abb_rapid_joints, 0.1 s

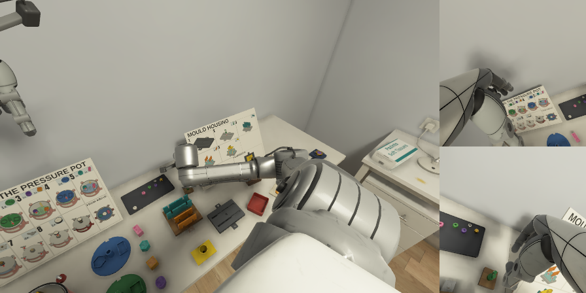R joints 16 54 -39 109 11 -75 80, 594 -411 150, 4 -3 -100, 86 -51 5, 9, tips 17 32 122, 18 69 124, 7 47 80, -11 44 71. L joints 109 33 -66 85 -105 94 -106, 595 -82 604, 0 0 -100, -100 0 0, 104, tips 9 10 133, 25 -112 135, 6 -113 135, -11 -113 131. Torso joints 897. Base. Camera 109 -69 803, 47 -59 -66, -78 -62 0
T_ROB_R: MoveAbsJ [15.5,53.6,-38.6,108.8,11.3,-75.1,80.0], vmax, fine, tool0;
T_ROB_R: g_MoveTo 9.3;
T_ROB_R: Set_thumb [16.7,32.4,121.7];
T_ROB_R: Set_index [18.0,69.1,123.6];
T_ROB_R: Set_middle [7.1,46.7,79.8];
T_ROB_R: Set_ring [-10.6,43.6,70.8];
T_ROB_L: MoveAbsJ [108.9,32.7,-65.6,84.6,-104.9,94.0,-106.3], vmax, fine, tool0;
T_ROB_L: g_MoveTo 103.7;
T_ROB_L: Set_thumb [8.8,9.9,133.1];
T_ROB_L: Set_index [24.9,-112.4,134.9];
T_ROB_L: Set_middle [6.5,-112.6,135.3];
T_ROB_L: Set_ring [-11.4,-113.3,131.3];
Set_torso [896.6];
Set_base [0.0,0.0,0.0];

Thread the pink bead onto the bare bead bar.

T_ROB_R: MoveAbsJ [20.2,48.4,-42.0,102.1,10.2,-72.2,77.1], vmax, fine, tool0;
T_ROB_R: g_MoveTo 9.2;
T_ROB_R: Set_thumb [17.2,32.3,121.7];
T_ROB_R: Set_index [18.7,68.1,123.5];
T_ROB_R: Set_middle [7.1,46.7,79.3];
T_ROB_R: Set_ring [-10.6,43.6,70.9];
Set_base [0.1,0.0,0.0];
